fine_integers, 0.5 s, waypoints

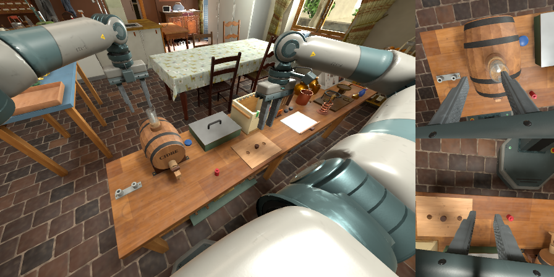R 346 -469 365, -11 6 -99, 11 99 5, 34. L 701 -90 392, 1 0 -100, -3 -100 0, 62. Base. Camera 122 -48 729, 57 -38 -73, -55 -83 0
34562,-46866,36500,-1657,-30175,-835,3416,70150,-9024,39166,-31397,521,-130,6168,0,0,0

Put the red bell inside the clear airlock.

31877,-51077,30695,-3543,-28480,-1509,3415,70096,-1805,37840,-31384,527,-107,6169,12,-5,-3
